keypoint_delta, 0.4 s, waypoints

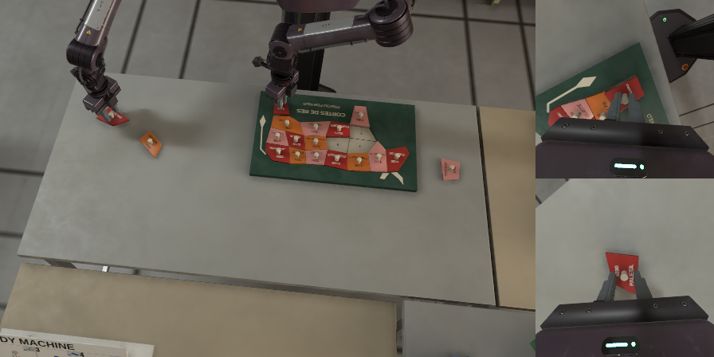R -490 1317 882, 0 100 0, 51 0 86, 31. L 54 1299 914, 0 100 0, 60 0 80, 12. Base. Camera 1345, 1 90 44, 100 -1 0

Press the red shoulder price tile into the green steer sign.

R500506501514500523486500473 L500500500493500490507500510 B500500500
